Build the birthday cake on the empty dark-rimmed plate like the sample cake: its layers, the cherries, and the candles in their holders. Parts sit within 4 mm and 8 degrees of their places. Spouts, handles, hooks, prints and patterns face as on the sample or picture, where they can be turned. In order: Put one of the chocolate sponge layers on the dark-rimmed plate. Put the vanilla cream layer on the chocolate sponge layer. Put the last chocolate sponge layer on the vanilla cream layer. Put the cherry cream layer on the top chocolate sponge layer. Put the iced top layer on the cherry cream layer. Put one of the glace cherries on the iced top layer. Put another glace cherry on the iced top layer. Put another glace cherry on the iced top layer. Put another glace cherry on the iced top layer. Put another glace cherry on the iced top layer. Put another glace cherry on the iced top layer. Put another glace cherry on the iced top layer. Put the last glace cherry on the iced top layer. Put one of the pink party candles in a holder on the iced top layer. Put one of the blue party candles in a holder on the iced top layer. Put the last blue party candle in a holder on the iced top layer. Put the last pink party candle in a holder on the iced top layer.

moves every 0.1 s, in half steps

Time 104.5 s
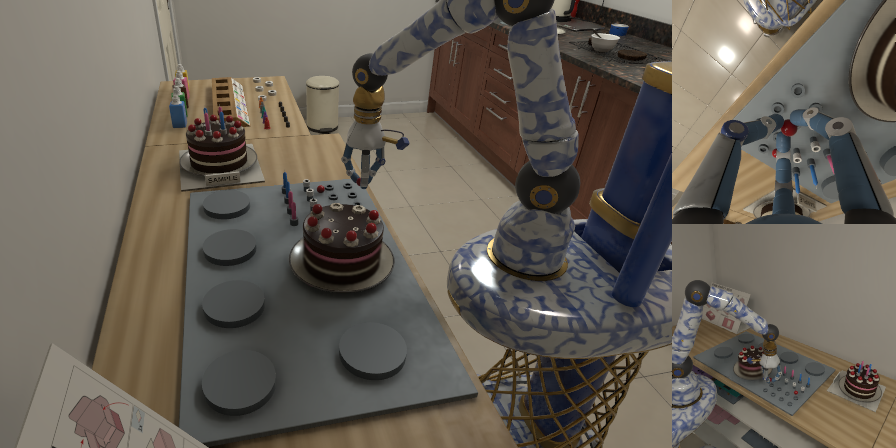C533 R522632507500600501411500454014t500491645i516508646m484509646e581526469

R490466400
R490468400
R489472404
R490478411
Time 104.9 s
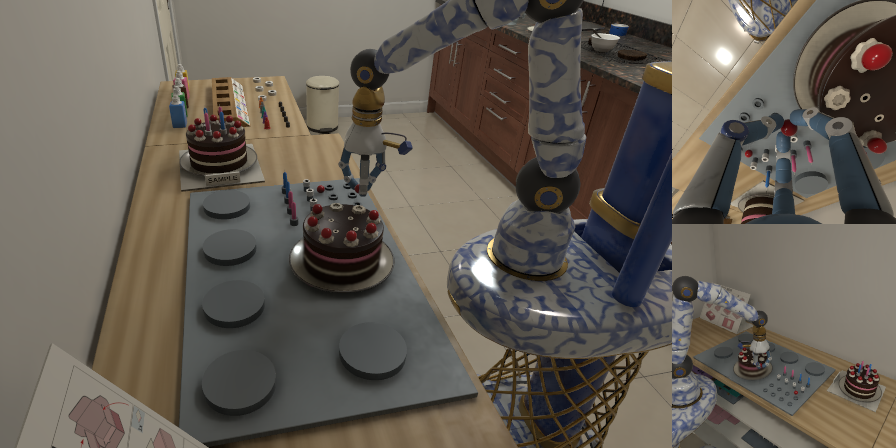C533 R519625485500600501411500454014t500491645i516508646m484509646e588523461

R492486424
R496496444
R496504463
R497512483
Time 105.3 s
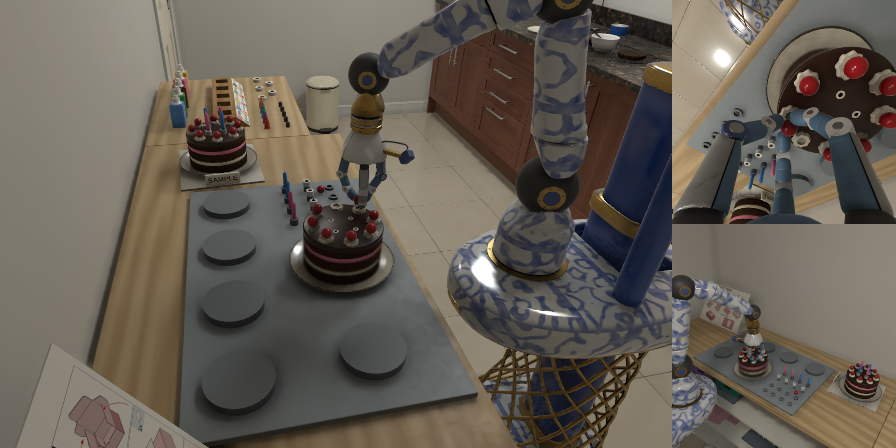C533 R518623471500600501411500454014t500491645i516508646m484509646e590523459

R498514496t500502499i495498498m504498499
R500508500t500501500i499500500m501500500
R501504501t500499500i501500500m499500500
Rt500498500i501501500m499501500
